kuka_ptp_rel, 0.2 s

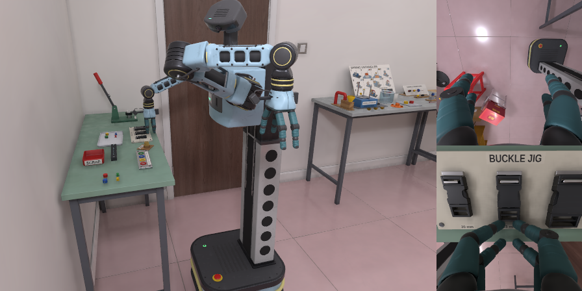R joints 84 96 -106 101 86 -69 95, 346 -513 23, -1 0 -100, 1 -100 0, 11, tips 18 -14 131, 19 13 131, -19 13 131, -19 -13 131. L joints 114 8 61 129 -124 -92 -54, 73 496 296, 0 0 -100, 0 -100 0, 112, tips 19 66 131, 19 -66 131, -19 -66 131, -19 66 131. Torso joints 656. Base. Camera 481 1255 590, -27 -89 -36, -96 29 0

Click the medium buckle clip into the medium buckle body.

R: PTP_REL {A1 -0.08, A2 -1.14, A3 0.15, A4 -1.19, A5 0.37, A6 -0.06, A7 -0.11}
R: GRIP(12.4)
L: PTP_REL {A1 -0.11, A2 -0.12, A3 0.07, A4 -0.01, A5 0.04, A6 -0.04, A7 0.15}
SET_base({forward -0.3, left 0.0, turn_left -0.05})
